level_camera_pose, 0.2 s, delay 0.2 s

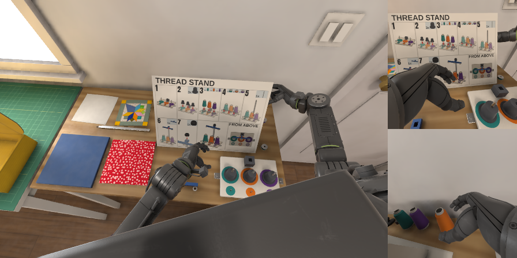R 297 579 508, -83 55 14, 14 -3 99, 60, tips 13 3 104, 20 75 105, 6 76 105, -9 34 56, -18 32 50. L 44 583 229, 63 77 9, 14 0 -99, 48, tips 13 -9 105, 20 -70 106, 5 -70 105, -8 -34 56, -18 -33 50. Base. Head -15 59. Camera 704, 0 86 51, 100 0 0
R574645377417555514514497599060t500500500i500500500m500500500r500500500l500500500 L511646307563577509514500401048t500500500i500500500m500500500r500500500l500500500 B500500500 E500500

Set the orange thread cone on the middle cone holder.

R571646388424564506508500600060r500500499 L511646307563577509514500401049t500501500i500499500l500500499
